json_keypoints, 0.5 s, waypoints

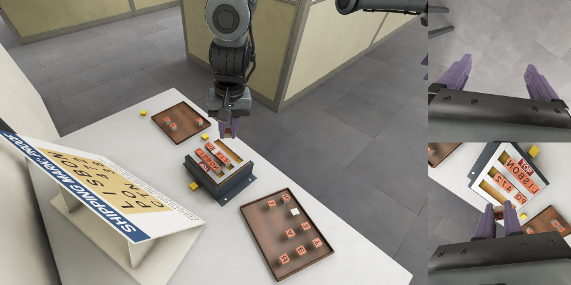R 87 -562 166, 0 0 -100, -86 -52 0, 19. L 532 -58 217, 0 0 -100, 0 100 0, 94. Camera 257 -915 561, -34 57 -74, 87 50 -2
{"right": {"points": [86.8, -562.3, 286.3, 103.5, -552.0, 166.4, 70.3, -572.1, 166.3]}, "left": {"points": [531.5, -57.6, 336.9, 531.5, -0.6, 216.9, 531.6, -114.6, 216.9]}}

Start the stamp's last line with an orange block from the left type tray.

{"right": {"points": [49.5, -536.7, 232.6, 54.6, -523.0, 112.7, 44.4, -550.0, 112.6]}, "left": {"points": [531.5, -57.6, 336.8, 531.5, -0.6, 216.8, 531.6, -114.6, 216.8]}}
